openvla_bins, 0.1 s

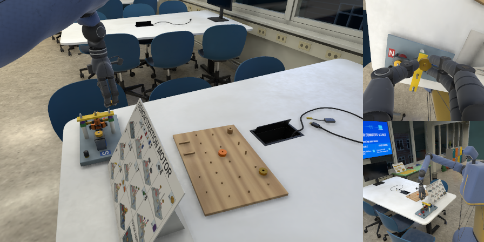R -290 -85 964, 3 84 54, 54 44 -72, 19, tips 0 -21 176, 15 21 178, -15 20 178. Base. Camera 650, -1 -83 -56

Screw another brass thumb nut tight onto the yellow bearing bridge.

126 129 129 128 126 127 6 128 128 128 128 128 128 128 128 128 128 128 128
